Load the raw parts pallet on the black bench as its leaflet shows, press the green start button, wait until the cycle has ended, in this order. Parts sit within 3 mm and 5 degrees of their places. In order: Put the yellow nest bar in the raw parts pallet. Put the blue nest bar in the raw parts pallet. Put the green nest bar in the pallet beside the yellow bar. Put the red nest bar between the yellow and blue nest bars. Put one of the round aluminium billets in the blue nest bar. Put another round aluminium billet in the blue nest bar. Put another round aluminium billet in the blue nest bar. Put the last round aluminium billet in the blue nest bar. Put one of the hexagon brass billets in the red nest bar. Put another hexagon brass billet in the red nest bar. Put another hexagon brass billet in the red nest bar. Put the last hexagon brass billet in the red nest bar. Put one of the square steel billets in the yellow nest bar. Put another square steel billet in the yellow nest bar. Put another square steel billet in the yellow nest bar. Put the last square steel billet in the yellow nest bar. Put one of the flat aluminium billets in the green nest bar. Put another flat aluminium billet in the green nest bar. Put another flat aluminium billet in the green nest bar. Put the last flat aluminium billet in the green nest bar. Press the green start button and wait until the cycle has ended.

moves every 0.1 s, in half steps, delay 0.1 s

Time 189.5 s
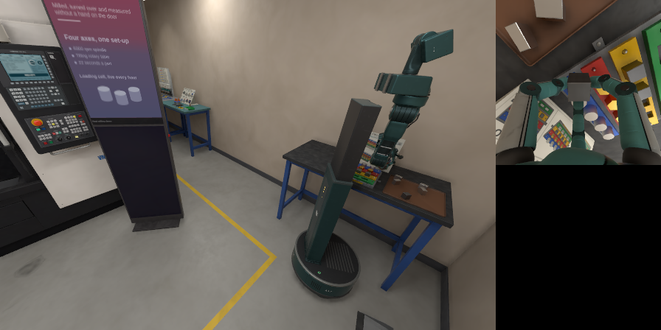C530 R767669553501600500403501526030t500476652i523513652m484509650e717633506

R394498533500466500500i472482482m519490489
R392500530501466502500i472481482m519490489
R391500528501466502500i472481481m519490489
R392502525501466502500i472481481m519490489
R391506524501466502500i472481481m519490489
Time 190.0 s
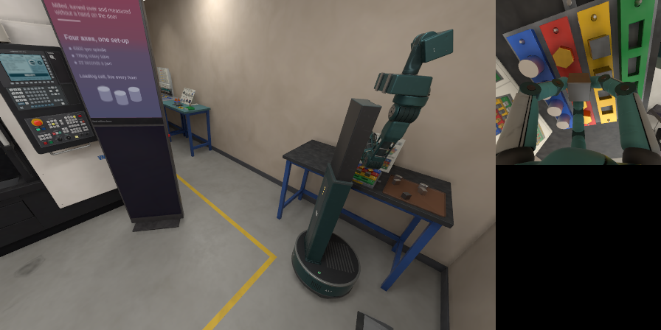C530 R736670563501600500400501492030t500476652i523513652m484510650e704636501

R400514519499470503500i472481481m519490489
R416524515499476503500i472481481m519490489
R440532510501482502500i472481481m519490489
R467534505501490502500i472481481m519490489
R487526502501496502500t501523488i472481481m519491490
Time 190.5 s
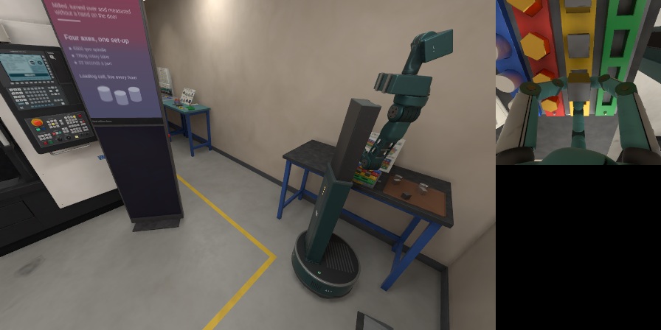C530 R717676566501600500404501473030t500476652i523513652m484510650e700636498

R498512501t501523488i472480481m519491490
R500502500t501523488i472480481m519491490
Rt501523488i472480481m519491490
Rt501523488i472480481m519491490
R503500501497500499500t501523488i472480481m519491490
R504504503496500497500t501523488i472480481m519491490
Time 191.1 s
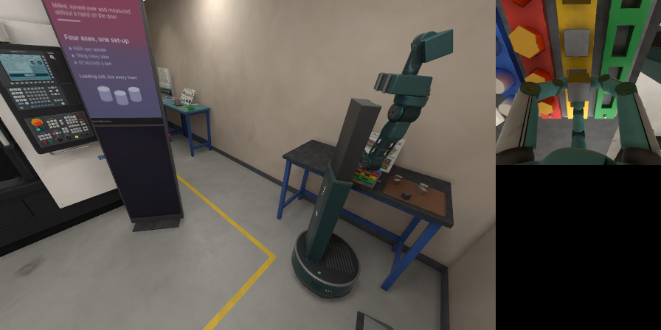C530 R716679566500600500404500472030t500476652i523513652m483510650e700636497

R504506503496500497500t501523488i472480481m518491490
R502508504497500499500t501523488i472480480m518491490
R501508502t501523488i472480480m518491490
R500510500t501524488i472480481m518491491
R501510497t501524488i473480481m518491491
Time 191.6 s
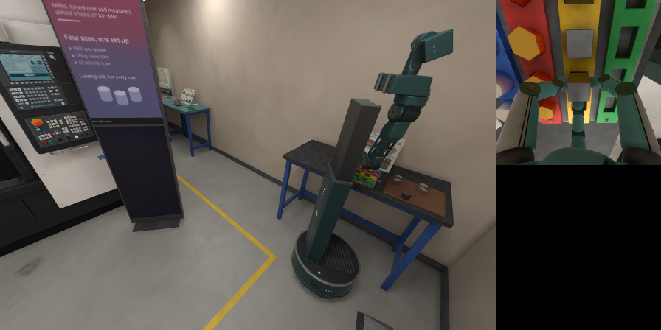C530 R717681567501600497404501472030t500476652i523513652m483510650e700636499

R501510497t501523488i473480481m518492491
R500508500t501523488i473480481m518492491
R500510500t501524488i473480481m518492491
R500508500t501524488i473480481m518492491
R499504498t501524488i472480481m518492491
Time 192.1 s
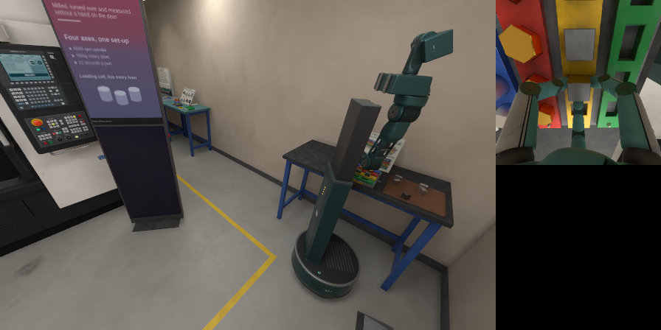C530 R717684567501600497404501472030t500476652i523513652m483510651e700636498

Rt501523488i473480481m517492491
Rt501523488i472479480m517492491
Rt501523488i472479480m517492491
R500502500t501517492i479485487m512494494
R500500500t500505498i494495497m504498498
Rt500499500i501500500m499500500
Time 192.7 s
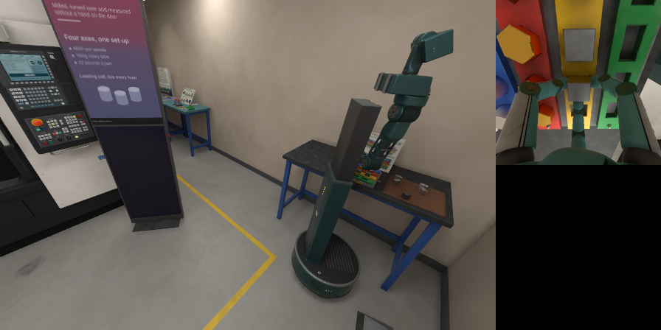C530 R717685567501600498404501472030t500475652i523513652m483510651e700636498

Rt500499500m499501500
Rt500498500i501501500m498501500
Rt500498500i501501500m498501500
Rt500494500i505503500m492504501
Rt500490500i508504500m490506501
Rm490506501
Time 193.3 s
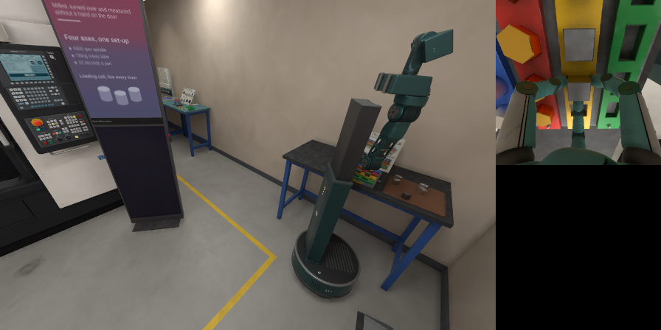C530 R717684567501600498404501472045t500468652i529517652m477513651e700636498

Rt500497500i503502500m491505501
Ri499499500m493504501
R500500500m494504501
R500494500
R500470500m496502501
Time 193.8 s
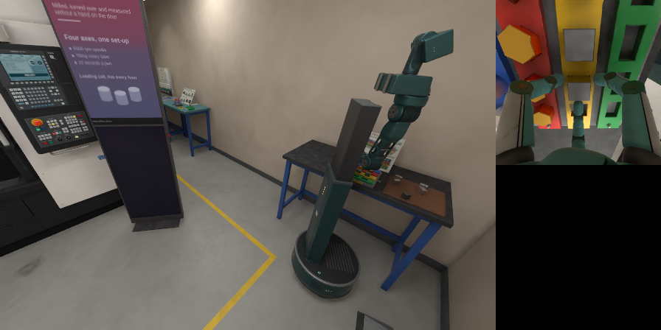C530 R717684567501600498404501472055t500465652i531518652m469518652e700636498

R503450496499502498500m500500501
R511452486500504500500m502499500
R522468469500508500500m503498500
R537484450500514500500
R549494433500518500500
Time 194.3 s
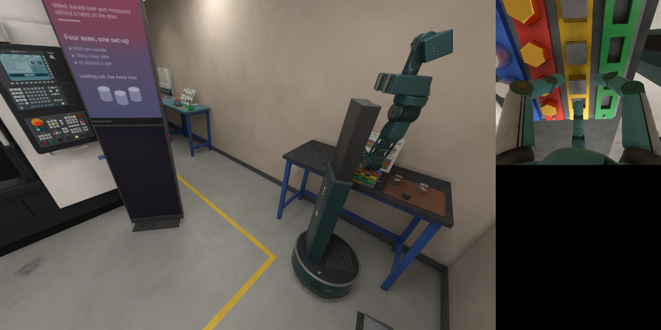C530 R720674562502600498403501477055t500465652i530518652m468518653e700636497

R560500418500520500500
R567502410500522500500
R568504408502524499500
R566506409499524498500
R567506410499524498500
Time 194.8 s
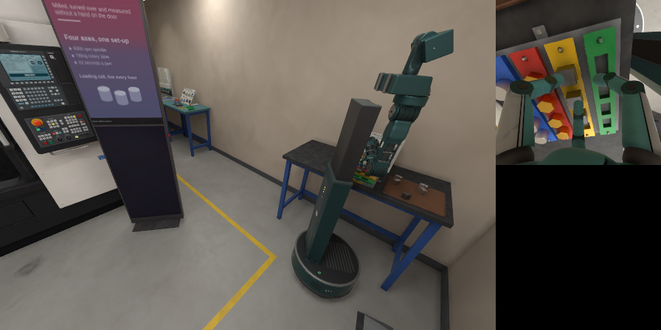C530 R738675537500600499400500499054t500465652i530518652m469518653e699638479

R569504409499524498500
R569506407499524498500
R568506408499524498500
R568506408499524498500
R569506409499524498500
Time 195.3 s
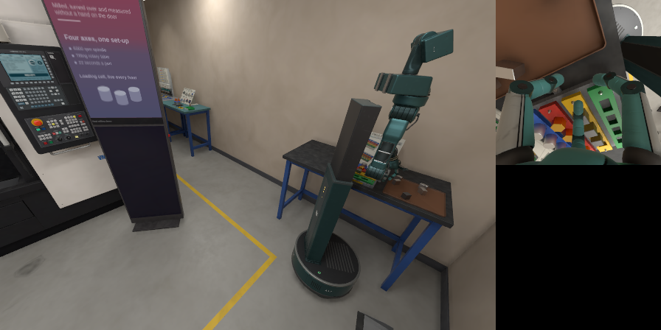C530 R754676515500600499402500519054t500465652i530518652m469518653e693637474

R569506409499524498500
R568506412499524498500
R561506422499522498500
R552508434499518498500
R540510451499512498500
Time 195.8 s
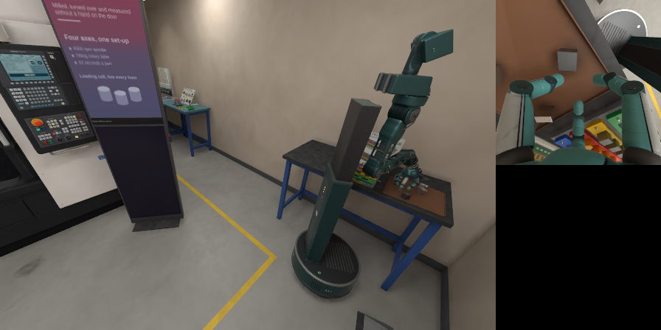C530 R770678493500600500408500539054t500465652i530518652m469518653e693637480

R526510467499508498500
R512506483
R504502496
hold
hold
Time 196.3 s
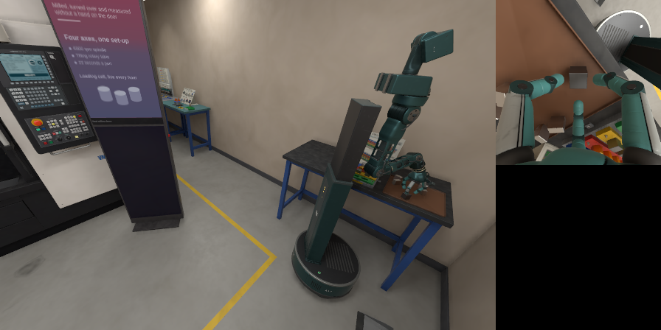C530 R775679487500600500410500543054t500465652i530518652m469518653e696638482

hold
R500506500
R500510500
R500512500
R500512500
R500512500
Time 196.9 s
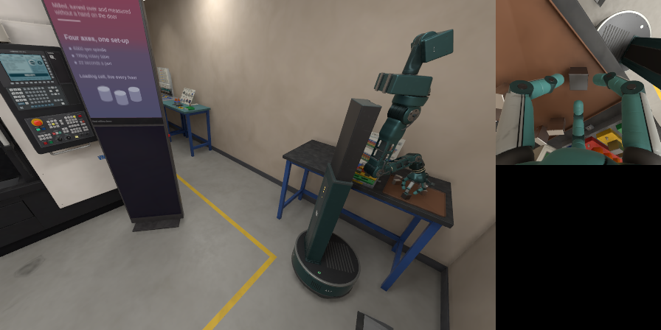C530 R775681487500600500410500543054t500465652i530518652m469518653e696638482

R500512500
R500510500
R500510500
R500512500
R500512500
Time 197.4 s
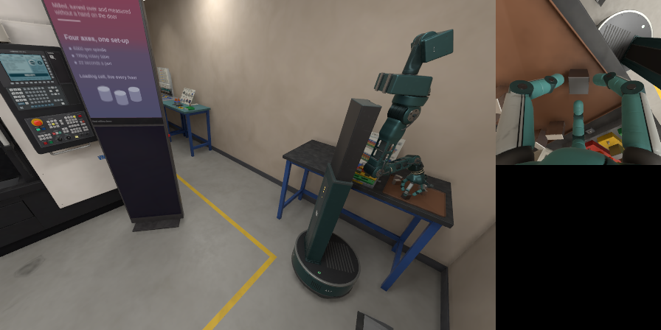C530 R775684487500600500410500543054t500465652i530518652m469518653e695638482

R500512500
R500512500
R500512500
R500510500
hold
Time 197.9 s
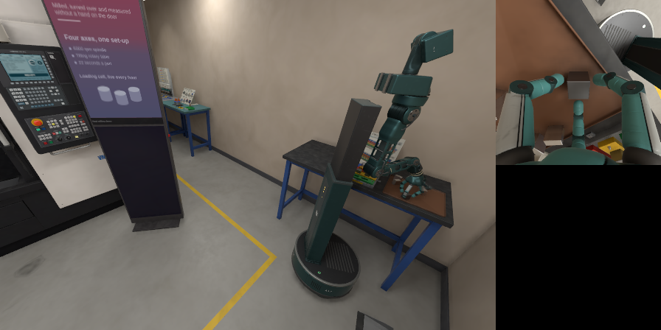C530 R775687487500600500410500543054t500465652i530518652m469518653e695637482

hold
hold
Rt500504500i497498500m504498500
Rt500509500i492495500m509495500
Rt500511500i490494500m511494500
Rt500511500i490494500m511494500
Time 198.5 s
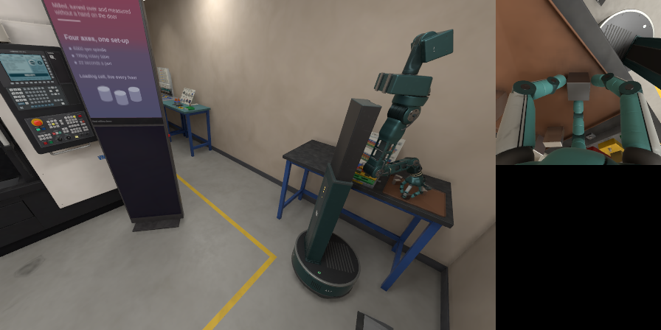C530 R775688487500600500410500543043t500470652i526515652m474515653e695637482

Rt500506500i495497500
Rt500506497i491495496m507496496
Rt500515492i479488488m516491489
Rt500520489i473485483m521488485
R500492500t500516493i480488489m514492492
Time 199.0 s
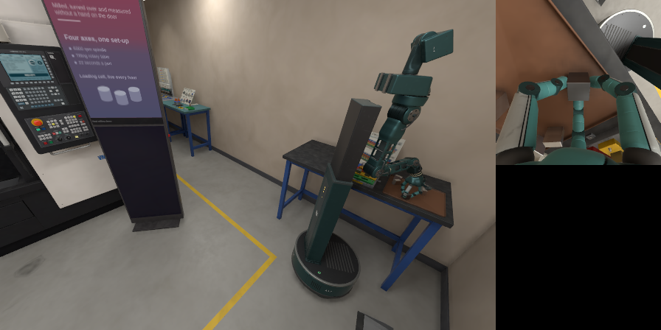C530 R775688487500600500410500543031t500474652i523513652m483510651e695637482

R499472503
R496452509500498500500t500516493i479488489m513492493
R486436521500494500500t500519491i476486486m516491490
R471436539500490500500t500521490i474484484m519489489
R452456560500486500500t500522489i473483483m520488488
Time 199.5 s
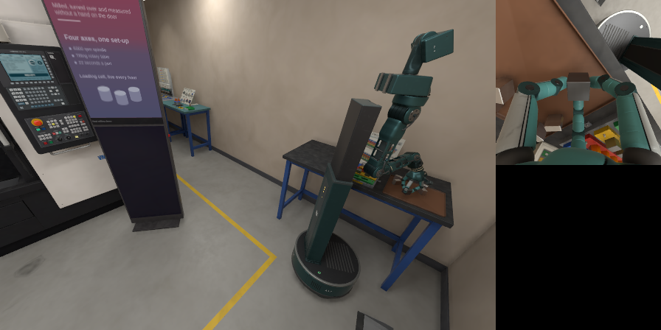C530 R773678490501600500409501541030t500474652i522513652m484509650e695638481

R439474578500484500500i473483483
R434486582501482502500i473483482m519489488
R433492585501480502500
R433496585501480502500i473483482m518489489
R433496585501480502500i473483483
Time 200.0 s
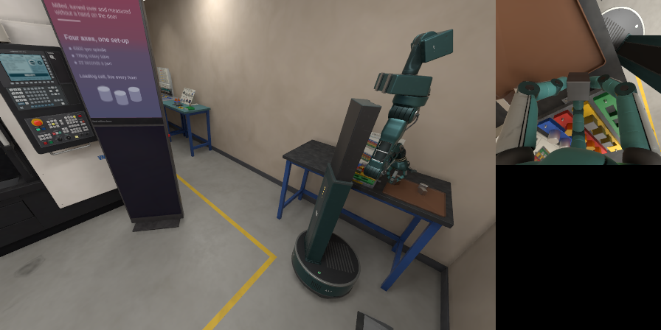C530 R755673513501600499403501524029t500475651i522513652m484509650e692637475

R433496585501480502500i473483483
R434496587501480502500i473482482
R434494587501480502500t500522489i473482482
R434494587501480502500i473482482
R433494585501482502500i473482482
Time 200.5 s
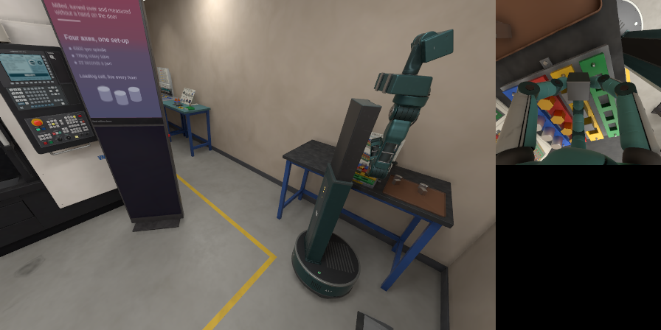C530 R740672533501600499400501508029t500475651i522513652m484509650e698637477

R434494587502482504500i473482482m517490490
R434494587501480502500i473482482
R432494588501480502500i473482482
R431494586501480502500i473481482
R433494585501480502500i473481482
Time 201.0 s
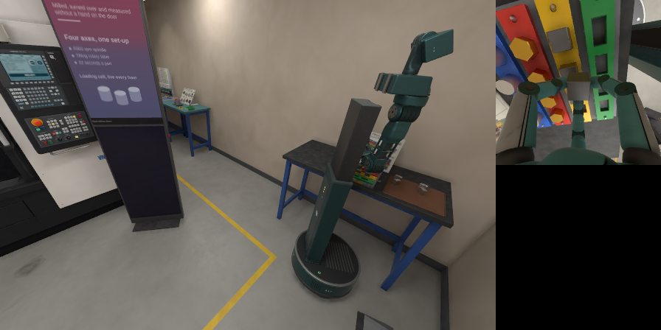C530 R722670556501600499400501490029t500475651i522513652m484509650e701637491

R433496585501480502500i473481482
R439502580501482502500i473481482
R450518565503486501500i473481482
R464530545503490501500i473481482m517490491
R480534523501494502500i474480482
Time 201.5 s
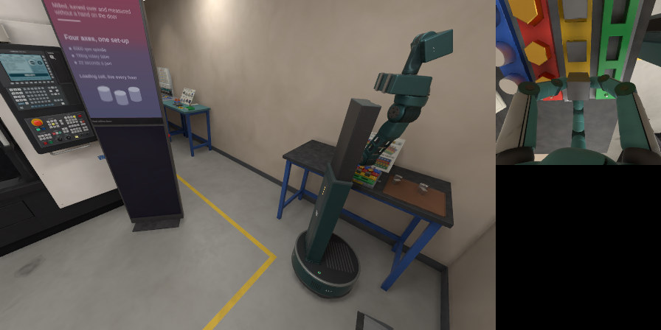C530 R707673576500600499403500475029t500475651i522513652m484509650e697634508

R493528508i474480482
R500514500i474480482
Ri474480481
R500498500i474480481
Ri474480481m516490490
R500500500499498498500i474480482m516490491
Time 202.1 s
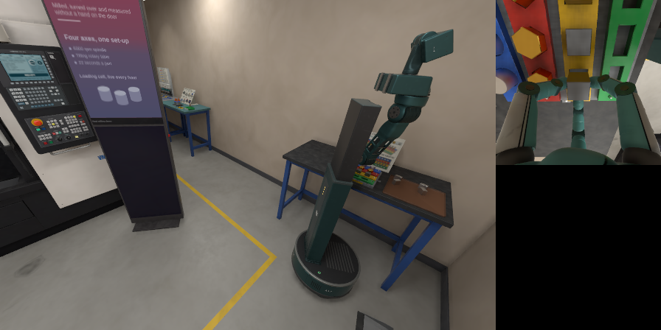C530 R705678578500600500404500473029t500475651i522513652m484509650e697633509

R500504500498498496500t501523489i474480482m516490491
R499508498498500496500t501523488i474480481m516490491
R499508498498500496500i474480481m516490491
R500508500i474479481m516490491
R500510500i474479481m516490491
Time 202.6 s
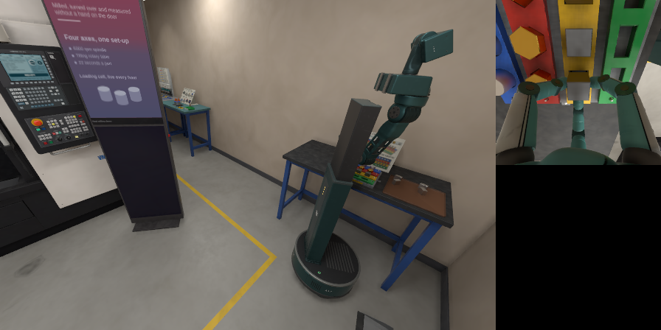C530 R705680578502600498404501472029t500475651i522513652m484509650e696633509

R499510498i474479481m515490491
R499510498i474479481
R500510500i474479481
R500510500i474479481m515491492
R500508500t501523488i474479481m515491492
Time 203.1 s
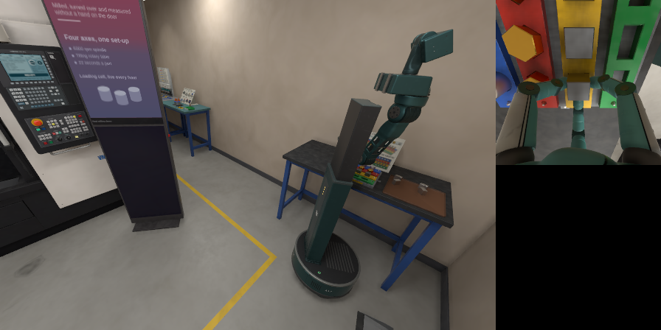C530 R705683578502600498404502472029t500475651i522513651m484509650e696633509

R499504498t501523488i474479481
Ri474479481m515491492
Ri474479481m514491492
Ri474479481m514491492
R500502500t501518491i477484486m512493494
R500500500t500507497i491493496m505497498
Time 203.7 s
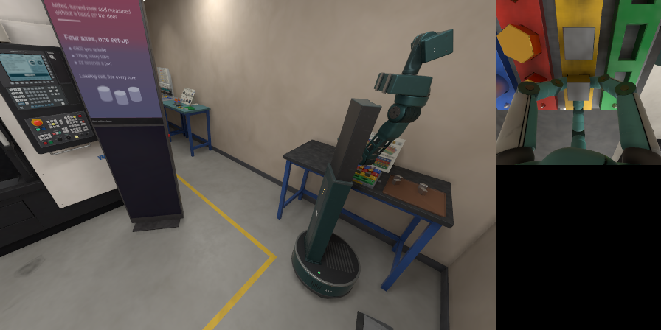C530 R705684578502600498404502472029t500475651i522513651m484509650e696633509

Rt500499500i500500501m499500500
Rt500499500i501501500m499501500
Rt500499500m499501500
Ri500500499
R500496500
R500474500
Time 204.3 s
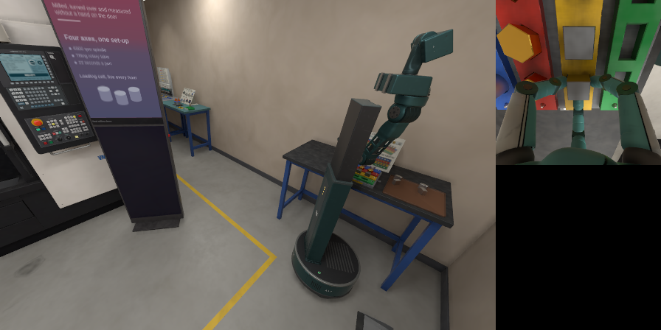C530 R705684578502600498404502472034t500472652i525514652m483510651e696633509

R502450499
R513450491500504500500
R529466481500508500500m497502500
R548482467500512500500m494503501
R567490455500516500500t500500501i500500501m494504502
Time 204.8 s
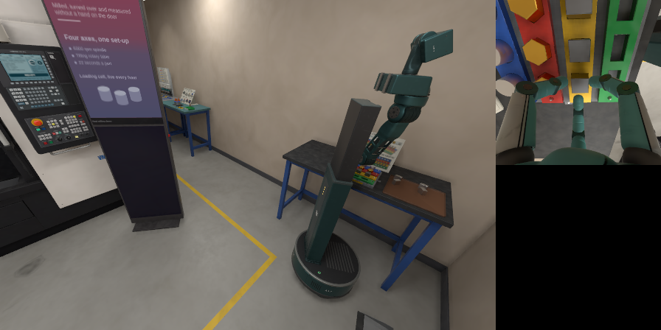C530 R709675575502600499403502476035t500472652i524514652m481511651e697634509

R582496445500520500500t500499501
R589500442500522500500i501500501m497502501
R592504438500522500500
R594504437499524498500
R594504437499524498500
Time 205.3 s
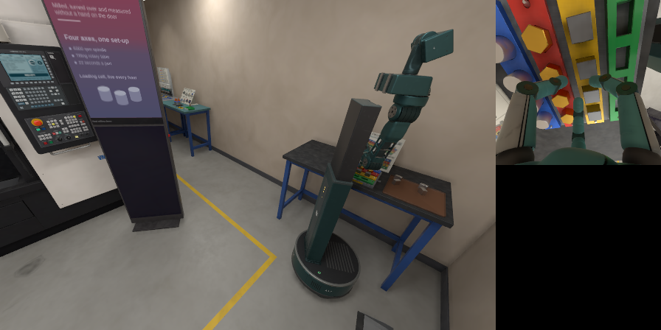C530 R731674560501600499400501494040t500471652i525514653m475514653e702636499

R595502439501524497500
R594504437501524497500
R594504437499522498500
R594504437499522498500
R595504439499524498500
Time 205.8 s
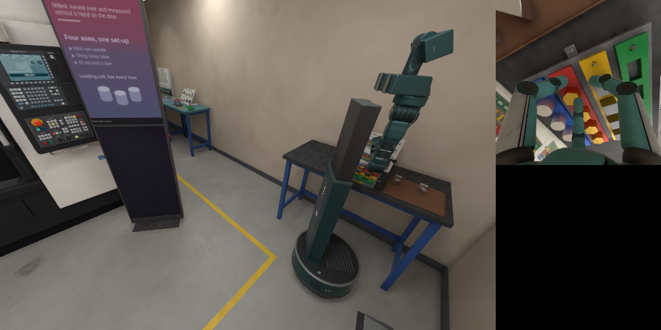C530 R756675543501600499401501516041t500471652i525514653m475514653e706637493

R595504439499524498500
R595504439499524498500
R596504441502524499500
R596502438501522497500
R596502438499522498500
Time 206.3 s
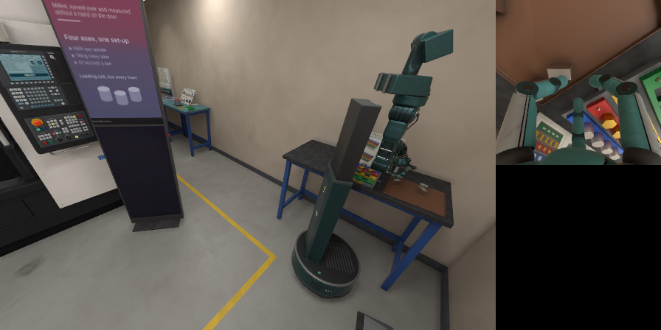C530 R781676527500600500407500537041t500471652i525514653m475514653e713636494

R595502439499524498500
R596504441499524498500
R595504439499524498500
R585504446500520500500
R573504454500518500500
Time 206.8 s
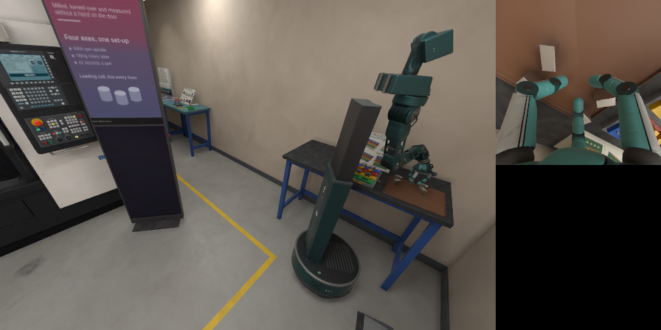C530 R806677510500600500417500556041t500471652i525514653m475514653e729632495

R554504466499514498500
R537504477499510498500
R521504487
hold
hold
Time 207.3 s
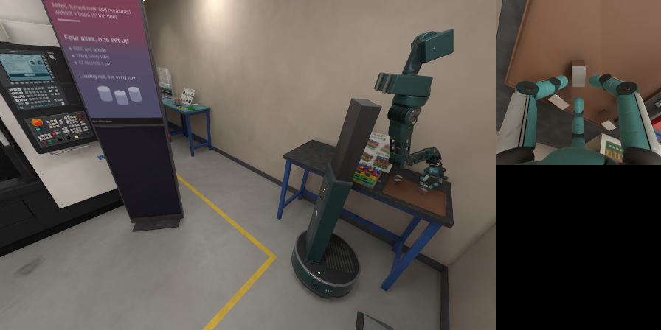C530 R816679503500600500423500563041t500471652i525514653m475514653e740627495

hold
R500502500
R500506500
R499510498
R499512498
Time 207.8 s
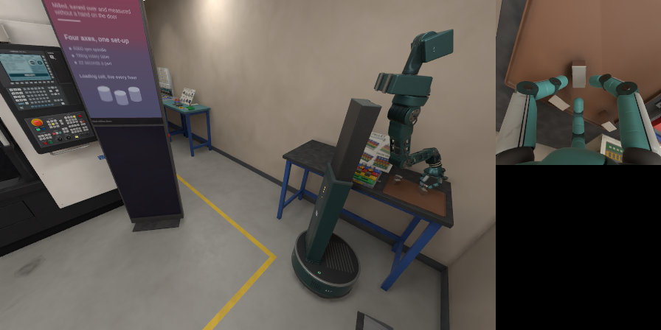C530 R816679503500600500423500563041t500471652i525514653m475514653e740627495

R500512500
R498512501
R500512500
R500512500
R500510500
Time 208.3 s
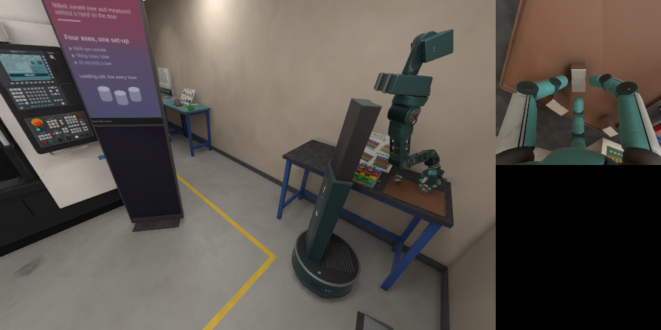C530 R816683503500600500423500563041t500471652i525514653m475514653e739627495

R499510498
R499512498
R500512500
R500512500
R500510500
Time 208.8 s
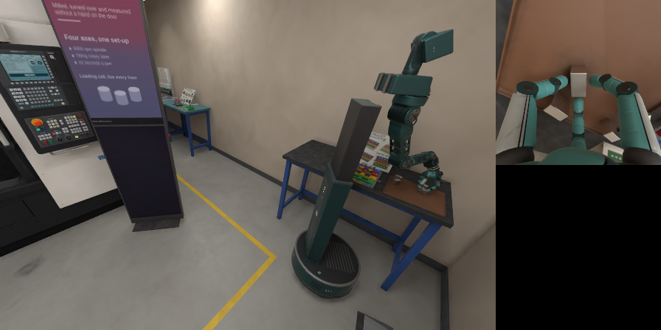C530 R816686503500600500423500563041t500471652i525514653m475514653e739627495

R500508500
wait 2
Rt500501500i499499500m501499500
Rt500507500i494496500m506497500
Rt500512500i489494500m511494500
Rt500512500i489494500m511494500
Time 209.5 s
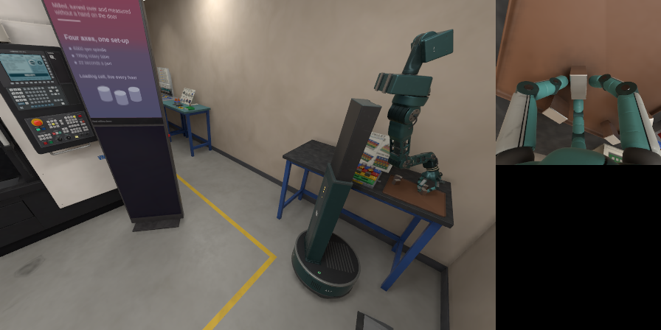C530 R816687503500600500423500563034t500475653i522513653m478513653e739627495

Rt500507499i494496499m507496499
Rt500509494i486492491m511494492
Rt500518488i475486482m522488484
Rt500517490i477487485m519489487
R500498500i479488487m515491491
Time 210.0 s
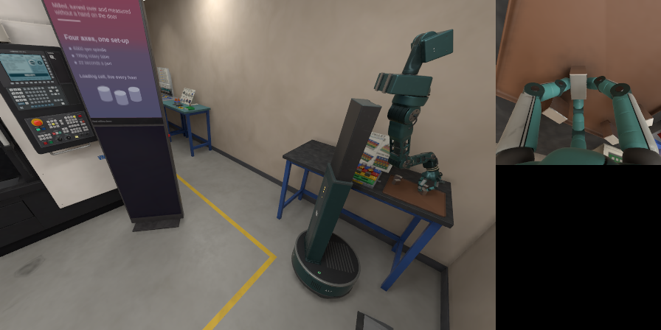C530 R816687503500600500423500563021t500480652i518510652m486508650e739627495

R494486501t500516492m514492492
R487468502501496497500
R467460505499492498500i479487487
R442462509500486500500t500517492i479487487
R419470516500480500500t500519490i476485484m517490489
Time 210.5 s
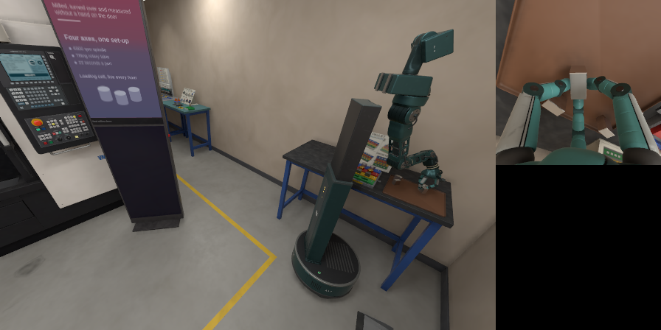C530 R813682503501600500421501561021t500480651i517510652m486508650e735629494

R404480519497476499500t500522488i473483481m520488487
R397488523497474499500t500523487i472482479m522487485
R396492525498472501500i472482479
R396496530501472502500i472481479m521488486
R397496532499474503500i472481479
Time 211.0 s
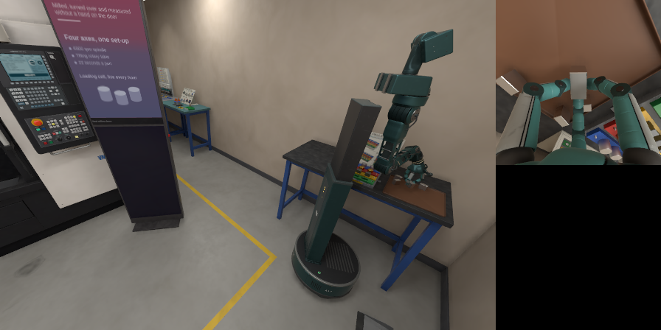C530 R788677509503600498410503543020t500481651i517510652m487508650e714636489

R398496533498474501500i472481479m520488487
R401496534498474501500i472481479
R401498539500474500500i472481479
R402496541500474500500i472480479
R403496542499472503500i472480478
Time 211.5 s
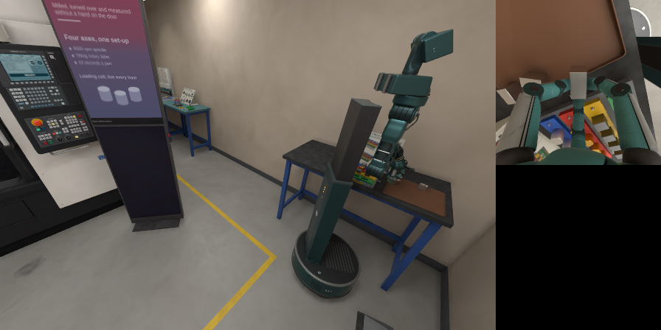C530 R759676519504600498402504517020t500481651i517510652m487507650e695637477

R404496546499472503500i472480478
R404496550499474503500t501523487i472480478m519488487
R405496552498474501500t501523487i472480478
R406498554499474503500t501523487i473479478m519488488
R407500556499474503500t501523487i473479478
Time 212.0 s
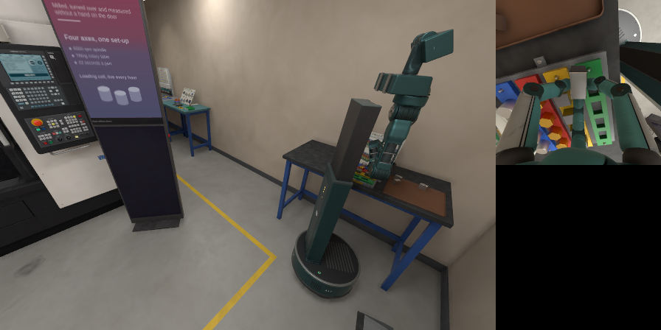C530 R736674530504600497400504495020t500481651i517510652m487507650e696637471

R415502554499476503500t501523487i473479478
R428506548499478503500t501523487i473479478
R446512536498484501500t501524487i473479478m519489488
R465518524500490500500t501524487i473479478
R480514514t501524486i473479477m518489488
